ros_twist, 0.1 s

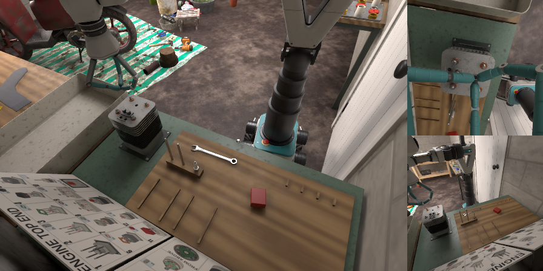R 478 -521 209, 0 -1 -100, -86 52 0, 7, tips 0 -8 167, 9 5 167, -9 5 167. Base. Camera 905 -74 662, -57 -25 -78, -32 94 -7

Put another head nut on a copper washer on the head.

twist: {linear: {x: -0.023, y: -0.004, z: -0.057}, angular: {x: 0.00, y: 0.00, z: 0.00}}
gripper: {position: 0.000}
thumb: {thumb_x: 0.000, thumb_y: 0.000, thumb_z: 0.000}
index: {index_x: 0.000, index_y: 0.000, index_z: 0.000}
middle: {middle_x: 0.000, middle_y: 0.000, middle_z: 0.000}
cmd_vel: {linear: {x: 0.000, y: 0.000}, angular: {z: 0.00}}
